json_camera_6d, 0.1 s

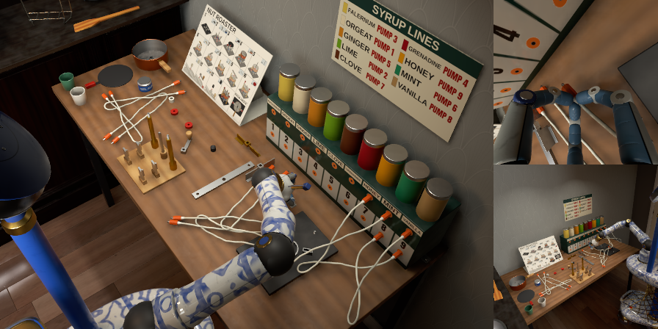R 138 94 1612, 35 19 92, -48 87 0, 6, tips 0 -13 130, 9 4 133, -10 4 133. Base. Camera 1324, 0 -65 -76
{"arm": {"position": [0.138, 0.094, 1.612], "rotation": [0.802, 0.445, -0.398, -0.485, 0.875, 0.002], "gripper": 0.006, "thumb": [0.000, -0.013, 0.130], "index": [0.009, 0.004, 0.133], "middle": [-0.010, 0.004, 0.133]}, "base": [0.000, 0.000, 0.000]}

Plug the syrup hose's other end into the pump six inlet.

{"arm": {"position": [0.149, 0.089, 1.579], "rotation": [0.764, 0.482, -0.429, -0.524, 0.851, 0.022], "gripper": 0.000, "thumb": [0.000, -0.006, 0.127], "index": [-0.005, -0.003, 0.122], "middle": [0.005, -0.003, 0.122]}, "base": [0.000, 0.000, 0.000]}
